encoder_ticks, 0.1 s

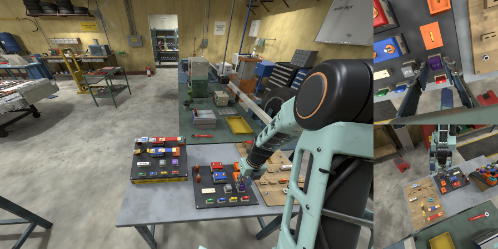R joints -10 26 -8 124 7 31 -28, 423 24 59, 0 0 -100, 43 -90 0, 38. Torso joints 399. Base. Camera 2 168 691, 75 30 -59, 37 -93 0
1930,2341,1958,3459,2126,2396,1726,38,399,0,0,2048

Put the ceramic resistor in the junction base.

1941,2290,1958,3436,2103,2469,1692,38,399,0,0,2048
